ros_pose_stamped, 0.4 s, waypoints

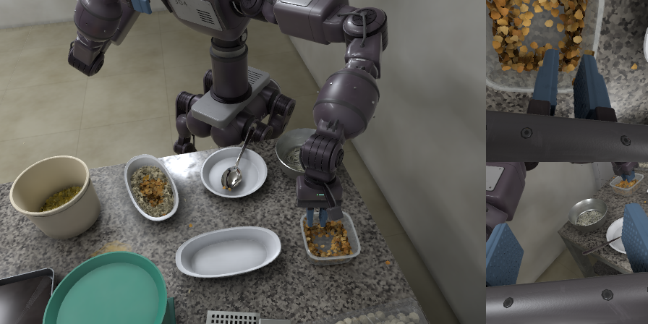R 455 97 1209, -1 100 -6, 99 0 -16, 94. L 649 680 891, 24 17 -96, 51 -86 -2, 18. Camera 1116 799 1594, -55 -38 -74, -55 84 -2
right_pose: {position: {x: 0.4552, y: 0.0975, z: 1.2092}, orientation: {x: -0.553, y: -0.476, z: -0.442, w: 0.522}}
right_gripper: {position: 0.0940}
left_pose: {position: {x: 0.6489, y: 0.6799, z: 0.8906}, orientation: {x: -0.955, y: -0.259, z: -0.137, w: 0.050}}
left_gripper: {position: 0.0180}

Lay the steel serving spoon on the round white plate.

right_pose: {position: {x: 0.4557, y: 0.0979, z: 1.2091}, orientation: {x: -0.553, y: -0.476, z: -0.442, w: 0.522}}
left_pose: {position: {x: 0.6742, y: 0.6015, z: 0.8845}, orientation: {x: -0.997, y: -0.068, z: -0.027, w: 0.007}}
